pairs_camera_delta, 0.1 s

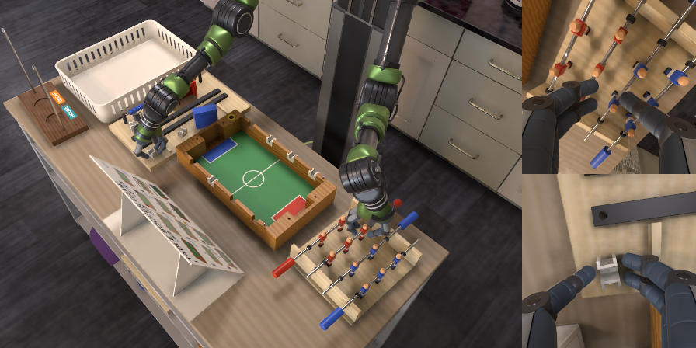R -370 -75 1526, -8 51 86, 75 -53 39, 29, tips 0 -24 145, 12 23 146, -12 23 147. L 275 152 1203, -7 56 83, 92 35 -15, 23, tips 0 21 145, 12 -20 147, -12 -20 147. Base. Camera 2056, 1 -62 -78

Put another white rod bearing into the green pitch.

R: position x=+0 y=+0 z=+0 grip=-8 thumb thumb_x=+0 thumb_y=+4 thumb_z=+0 index index_x=+0 index_y=-5 index_z=+0 middle middle_x=+0 middle_y=-5 middle_z=+0 | L: position x=+0 y=+0 z=+0 rotation rx=+0.0 ry=+0.1 rz=+0.0 grip=+1 thumb thumb_x=+0 thumb_y=+0 thumb_z=+1 index index_x=+0 index_y=+0 index_z=+0 middle middle_x=+0 middle_y=+0 middle_z=+0
